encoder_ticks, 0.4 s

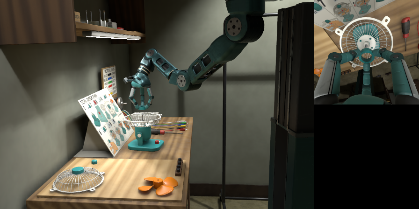R joints 52 48 71 42 -107 115, 464 -377 208, 0 0 -100, -87 -49 0, 34, tips 0 -26 152, 23 13 152, -21 12 152. Torso joints 772. Base. Camera 383 1102 495, 1 -98 -19, -100 0 -3
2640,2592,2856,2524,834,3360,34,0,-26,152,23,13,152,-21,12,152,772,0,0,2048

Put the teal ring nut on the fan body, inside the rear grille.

2637,2604,2723,2524,822,3156,20,0,-16,148,9,5,147,-7,5,146,772,0,0,2048
